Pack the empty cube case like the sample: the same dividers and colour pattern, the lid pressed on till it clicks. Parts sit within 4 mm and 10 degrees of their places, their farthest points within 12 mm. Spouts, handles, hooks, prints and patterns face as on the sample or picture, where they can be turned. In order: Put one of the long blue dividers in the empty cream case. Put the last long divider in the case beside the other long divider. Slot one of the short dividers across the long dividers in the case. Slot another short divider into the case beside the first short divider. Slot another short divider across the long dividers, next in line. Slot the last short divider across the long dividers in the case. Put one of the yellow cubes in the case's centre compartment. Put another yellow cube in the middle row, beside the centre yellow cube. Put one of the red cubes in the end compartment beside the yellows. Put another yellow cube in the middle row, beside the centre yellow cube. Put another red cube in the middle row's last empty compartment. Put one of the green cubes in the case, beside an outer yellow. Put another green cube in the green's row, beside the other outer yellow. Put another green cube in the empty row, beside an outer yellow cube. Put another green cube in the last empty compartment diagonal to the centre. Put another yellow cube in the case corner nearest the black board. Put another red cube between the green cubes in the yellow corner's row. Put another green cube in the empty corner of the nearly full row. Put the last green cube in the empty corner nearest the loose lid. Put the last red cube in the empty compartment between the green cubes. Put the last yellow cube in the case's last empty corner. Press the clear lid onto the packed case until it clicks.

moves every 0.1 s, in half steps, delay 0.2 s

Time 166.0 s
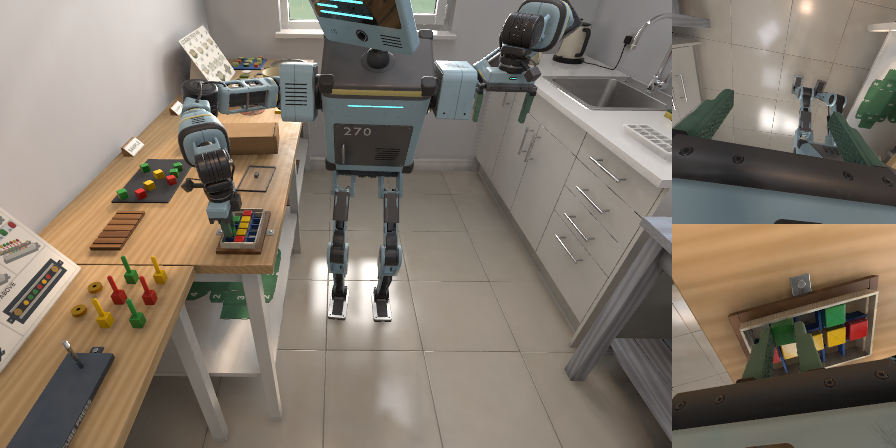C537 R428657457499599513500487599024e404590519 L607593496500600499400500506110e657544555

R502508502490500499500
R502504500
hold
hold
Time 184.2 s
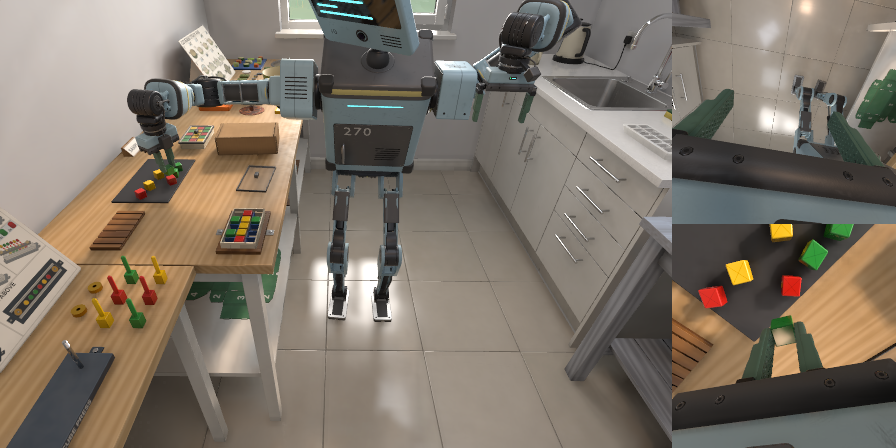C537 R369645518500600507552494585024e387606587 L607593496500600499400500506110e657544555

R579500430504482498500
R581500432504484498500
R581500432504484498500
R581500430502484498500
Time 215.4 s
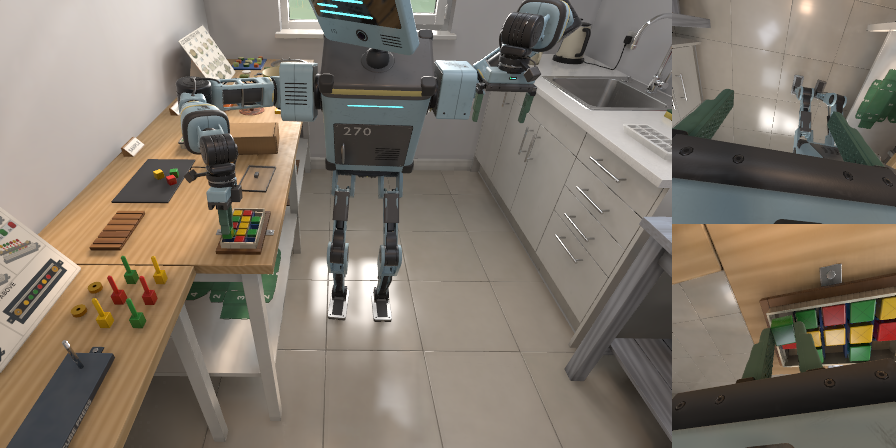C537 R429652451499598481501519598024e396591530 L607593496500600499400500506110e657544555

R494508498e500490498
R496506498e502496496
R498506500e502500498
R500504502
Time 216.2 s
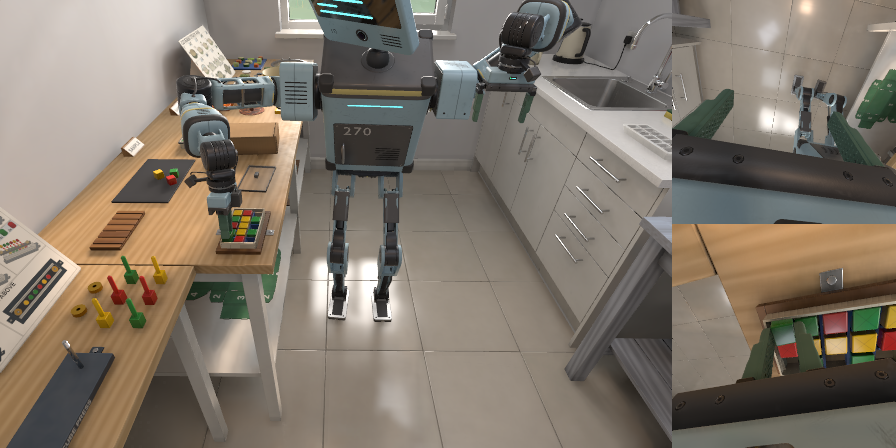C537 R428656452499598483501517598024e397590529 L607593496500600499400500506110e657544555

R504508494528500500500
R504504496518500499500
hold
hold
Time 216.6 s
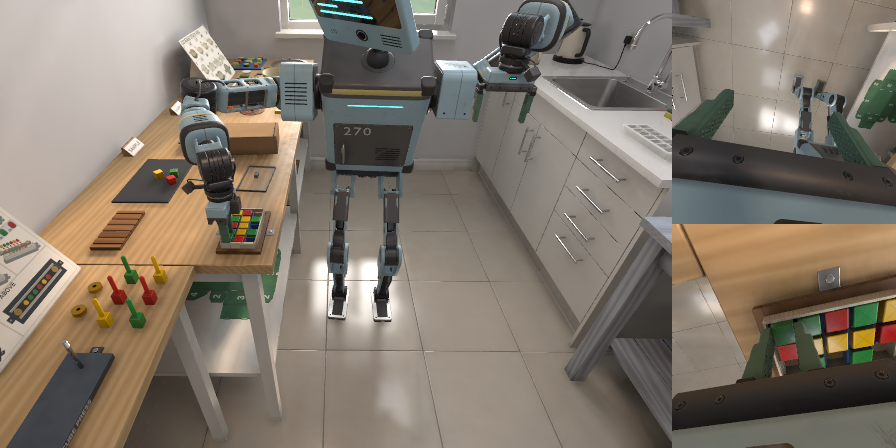C537 R428658450499600501501499600024e402589521 L607593496500600499400500506110e657544555

hold
R500502500500500500510
hold
R500502498
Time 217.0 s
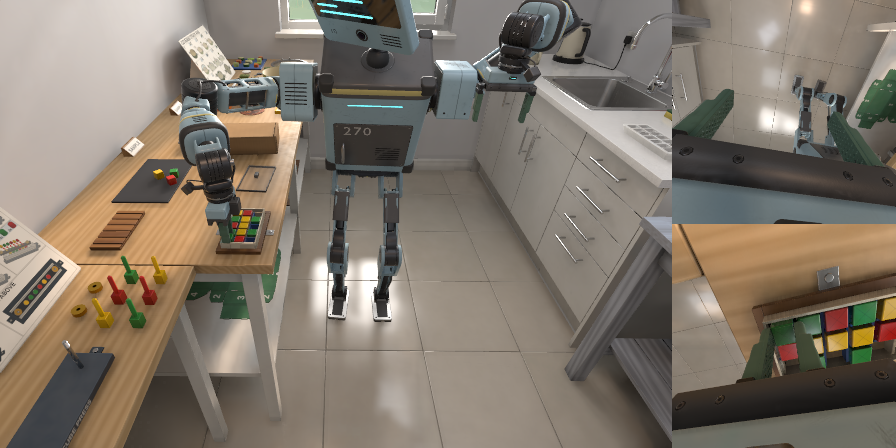C537 R429658450499600501501499600025e403589520 L607593496500600499400500506110e657544555

hold
R500500498
R500492498
R498480500
R493460511500504500500
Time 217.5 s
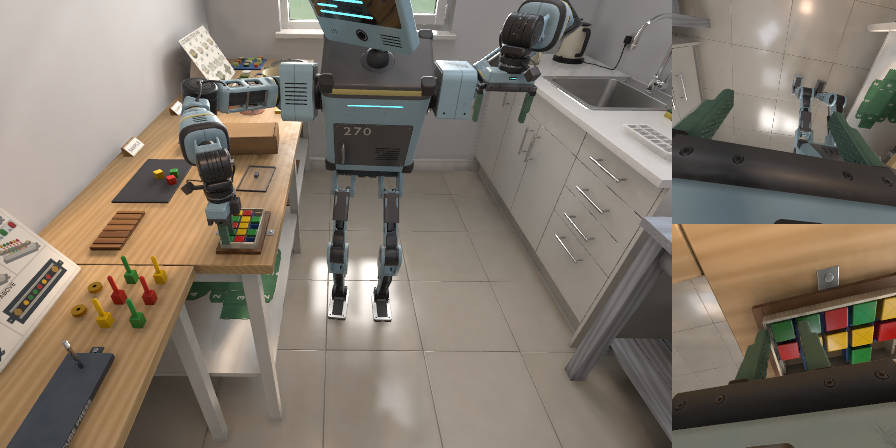C537 R429658450499600501501499600034e403589520 L607593496500600499400500506110e657544555

R484448523500508500500
R465450547498518500500e467492548
R447464570500530500500
R438482583500536500500
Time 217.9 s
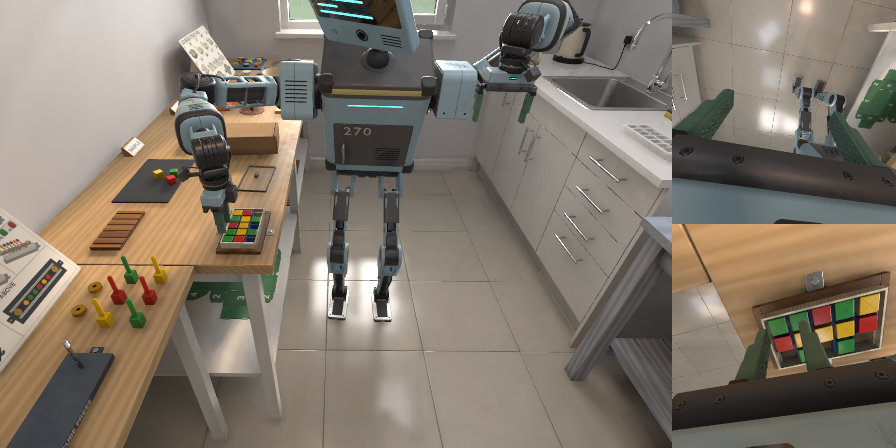C537 R426649454499600501505499600034e402586523 L607593496500600499400500506110e657544555

R436492585500536500500
R436498585500536500500
R436500585500536502500
R436500587500536500500
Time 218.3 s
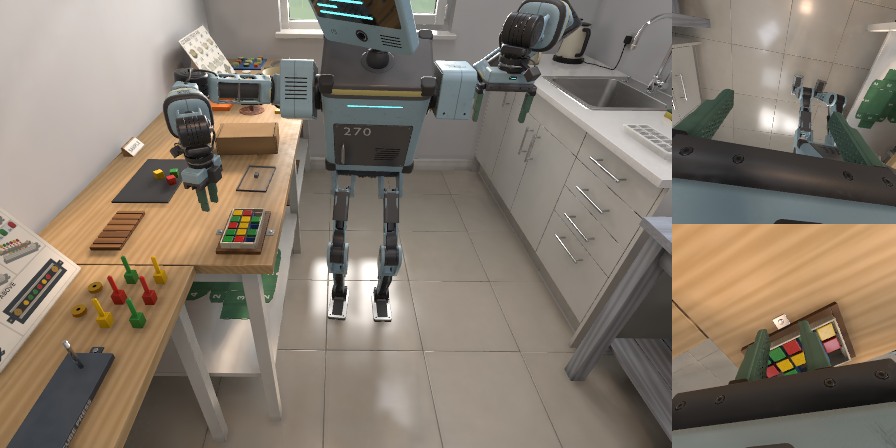C537 R413645472500600500531500595034e391588541 L607593496500600499400500506110e657545555

R436500587500534500500
R436500587502534500500
R438500585502536500500
R438500585500536500500
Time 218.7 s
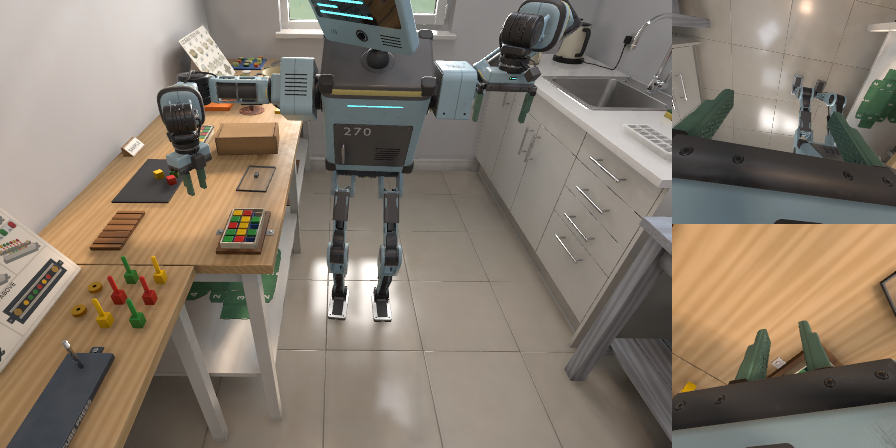C537 R399645490500600500555500583034e386595563 L607593496500600499400500506110e657545555

R436500587500536500500e508542580
R436500587502536500500e511532575
R436500587502536500500e517536573
R436500585500536500500e519532563
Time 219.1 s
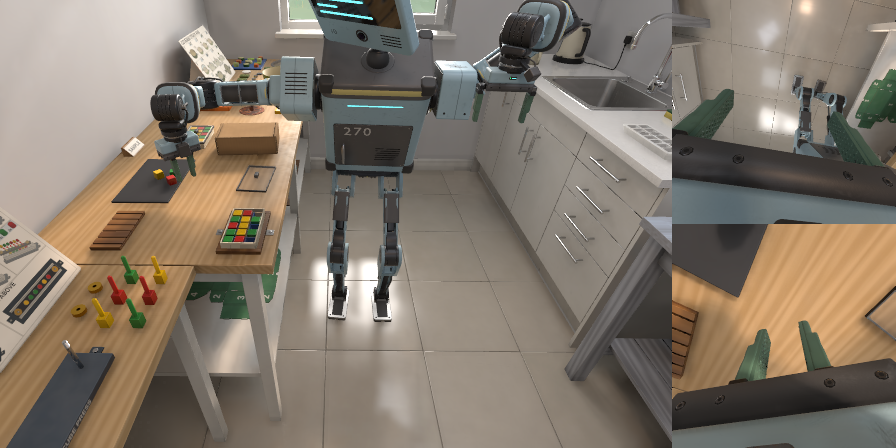C537 R385645509500600500576500565034e386606581 L607593496500600499400500506110e657545555

R438502583500534500500e521512567
R438510587502534502500e521498563
R442512580500534502500e522498559
R451524566500528500500e519504545
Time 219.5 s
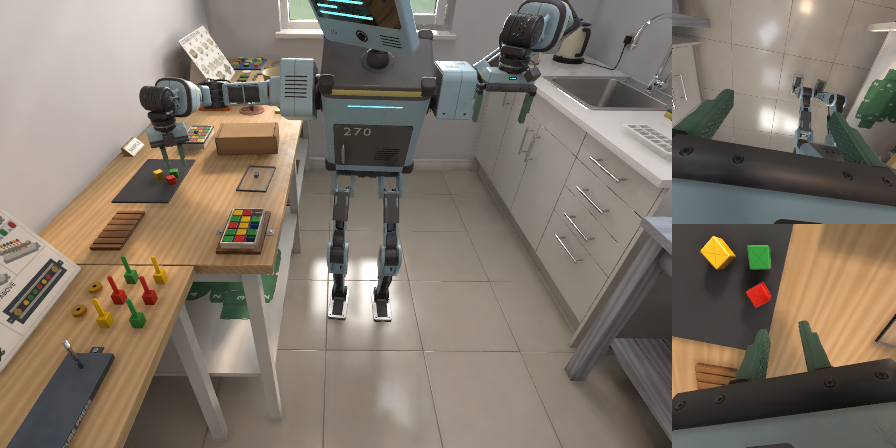C537 R370645528501600500591500542034e390612596 L607593496500600499400500506110e657545555

R463532549500520500500
R480532526
R494524506500504500500
R500514500
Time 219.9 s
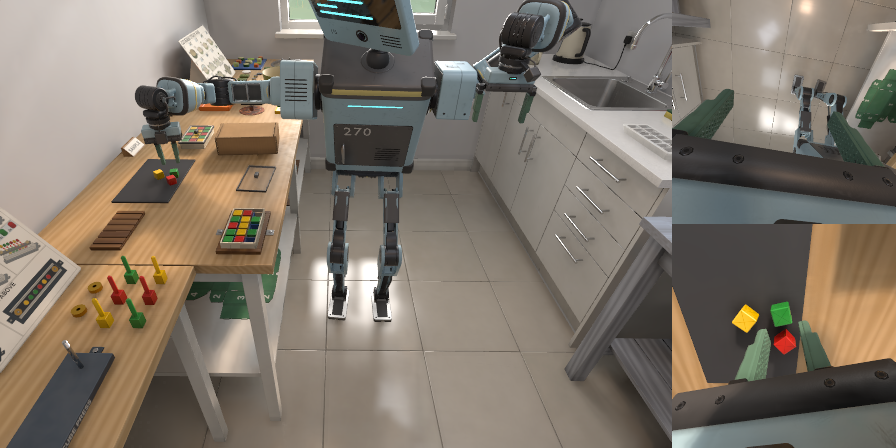C537 R361651541500600499597500524034e394612607 L607593496500600499400500506110e657545555

hold
hold
hold
R500510500
R500520502500502502500
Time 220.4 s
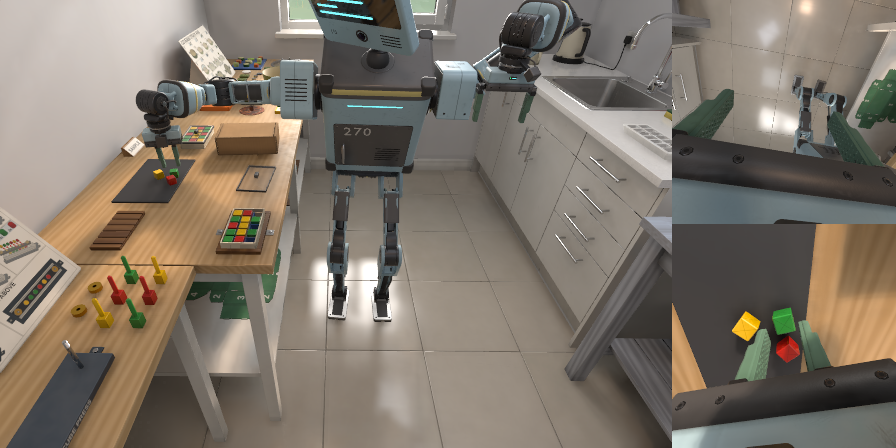C537 R360653541501600499597500524034e395613608 L607593496500600499400500506110e657545555

R500524502
R502524502500500500497
R500518502
R500512500500500500497
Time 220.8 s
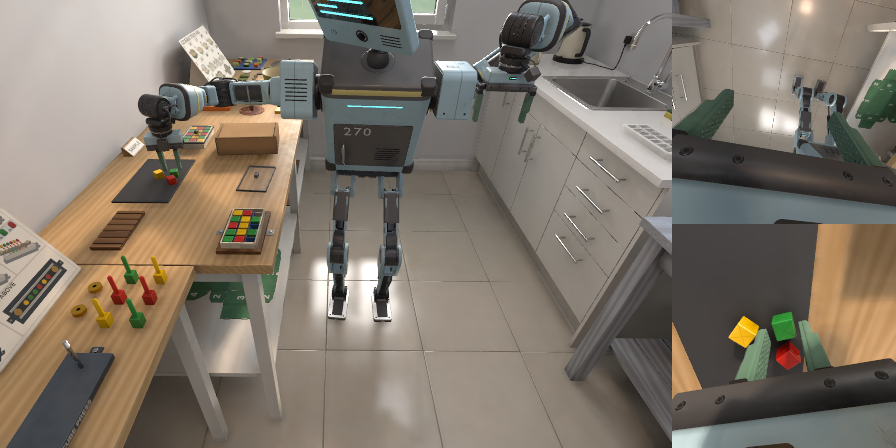C537 R361657541500600500597500523033e395614608 L607593496500600499400500506110e657545555

hold
R500500500500500500497
hold
R500500500500500500497
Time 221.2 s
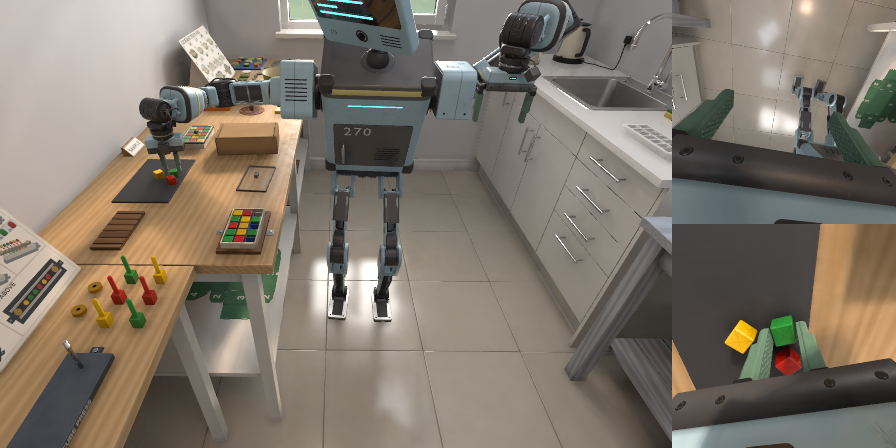C537 R361660541500600500597500523025e395614609 L607593496500600499400500506110e657545555

hold
R500498500
R500490500
R502476500
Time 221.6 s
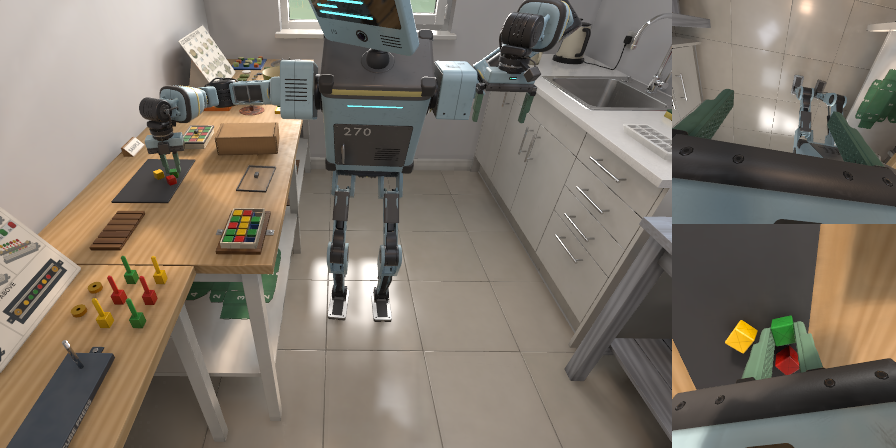C537 R361659541500600500597500523024e395614609 L607593496500600499400500506110e657545555

R504454496
R513442489502494500500
R538448469504482500500
R563462451504470498500
